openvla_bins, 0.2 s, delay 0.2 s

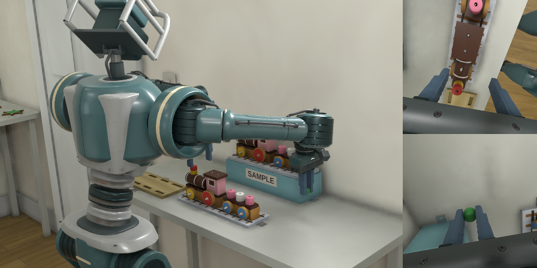R 324 171 1762, 6 96 28, -74 24 -63, 20. L -5 83 1831, 6 95 29, -74 24 -63, 70. Base. Camera 762, -6 -96 -29

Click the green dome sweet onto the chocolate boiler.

87 115 139 128 128 127 40 91 133 151 128 128 128 162 128 128 128
